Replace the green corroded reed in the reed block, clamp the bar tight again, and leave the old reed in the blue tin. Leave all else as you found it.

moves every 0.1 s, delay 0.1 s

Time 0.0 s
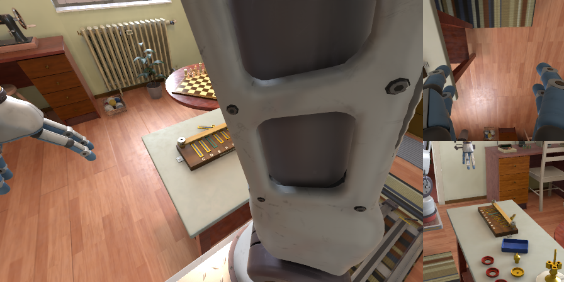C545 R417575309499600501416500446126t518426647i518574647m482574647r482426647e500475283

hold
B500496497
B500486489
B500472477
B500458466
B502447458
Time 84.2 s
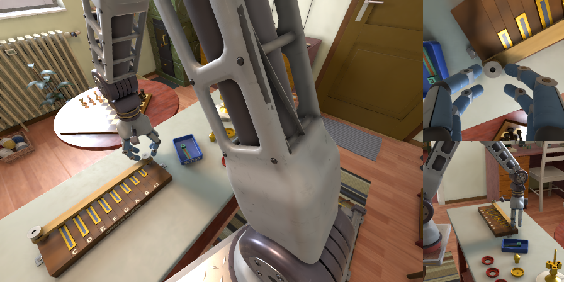C545 R444614353500600500408500460028t518479647i518522646m482522647r482477646e493484308

Rt500505500i500495500m500495500r500504500
Rt500501500i500501500m500495500r500504500
Rt500510496i500486495m500487495r500511496
R500500500500501500500t500522489i500468484m500471485r500528485
R502500500500514500500t500533481i500455471m500461473r500539473
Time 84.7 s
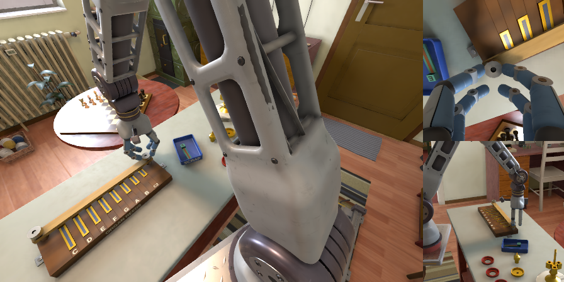C545 R444614353500600500409500458020t518482646i518518646m482506642r482493642e493484308

R504500501500532500500t500533481i500454469m500468477r500532477
R507500500500548500500t500534480i500454468m500469478r500531478
R508499499500556500500i500454469
R508499497500559500500
R508499496500559499500
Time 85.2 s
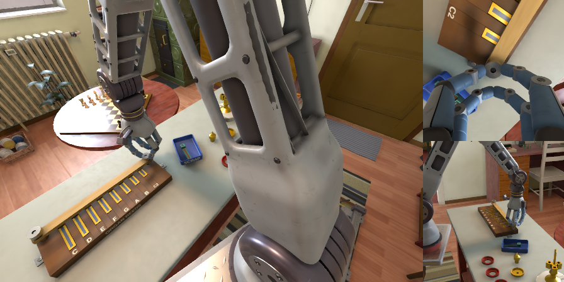C545 R447614353500600500407500536018t518483646i518517646m482504641r482495641e495483308

R506499496500550499500
R503499496500536500500
R501499497500520500500
R500499499500508500500
hold
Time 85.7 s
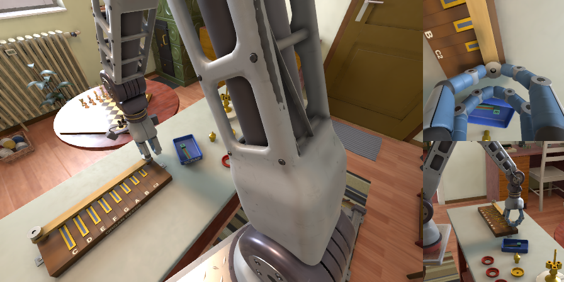C545 R449614351500600500440500580018t517483646i518517646m482504641r482495641e496482307

hold
R500499498500515500500
R501499496500530500500
R501499494500538500500
R501499494500536500500
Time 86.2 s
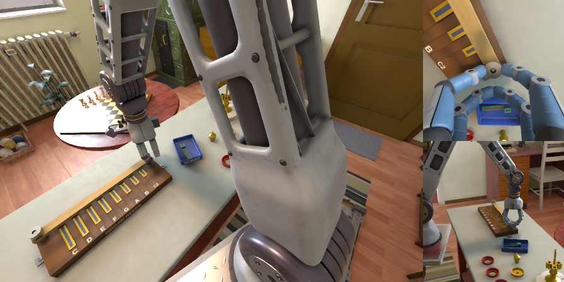C545 R450614350500600500469500595018t517483646i518518646m482504641r482495641e497482306

R500499496500523500500
hold
R500499500500502500500
Rt503533481i499454469m500470479r500531479
Ri499454469
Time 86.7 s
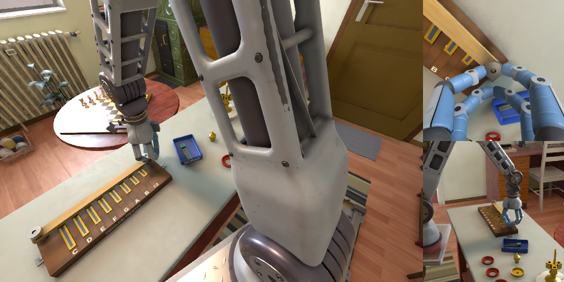C545 R450614349500600500489500599019t516483646i518518646m482504641r482495641e497481306

Ri498454469
Ri498454470
Rt501518492i499474488m500483491r500517491
Rt499500500i500499500m500499500r500501500
R499498500t500499500i500500501m500500499r500499500
Ri500500499m500500499
Rt501500499i500500499m500500499r500500499
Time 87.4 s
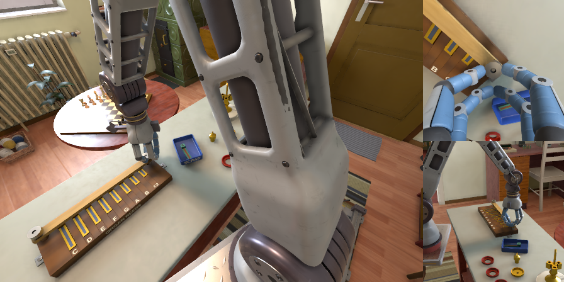C545 R450613349500600500489500599023t517480646i518520647m482506642r482493642e497481306

Rt500500499i500500499r500500499
Rt500496499i500504499m500504500r500496500
R500498500t501491500i500508500m500515503r500486503
R500489500t501488500i500511500m500520504r500480504
R501478499t501490501i500510501m500520504r500480504
R503467498500495500500m500514502r500486502
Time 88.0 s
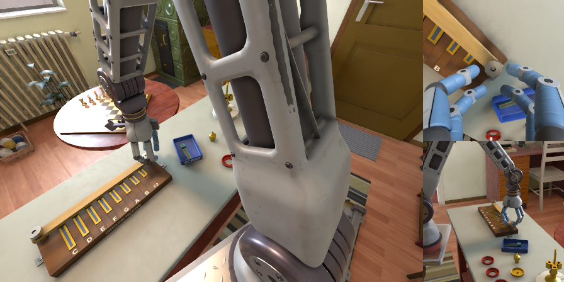C545 R450609349500600500489500599045t518468646i518530646m482524645r482475645e499480303

R506460496500490500500t500499500m500508501
R509458494500485500500i500501500m500504501
R511461492499483500500
R510469494499485500500
R507477496500488500500t500500501
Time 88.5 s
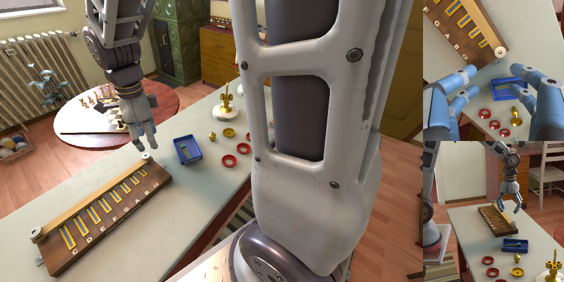C545 R455589346500600500466500594049t518467646i518533647m482533647r482468646e512474293

R503488498
hold
hold
R500500500
hold
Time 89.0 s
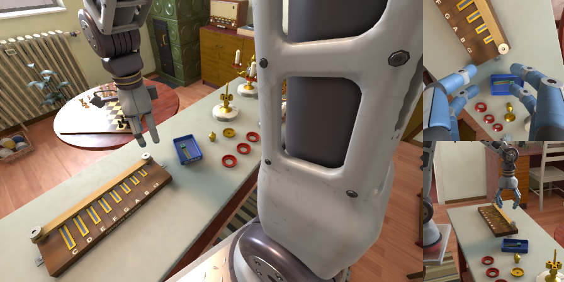C545 R455586346500600500461500592049t518467647i518533647m482533647r482468646e514473291

hold
hold
hold
hold
hold
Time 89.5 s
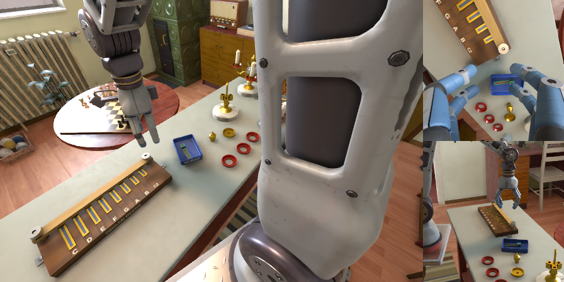C545 R456586346500600500461500592049t518467647i518533647m482533647r482468646e514473291

done
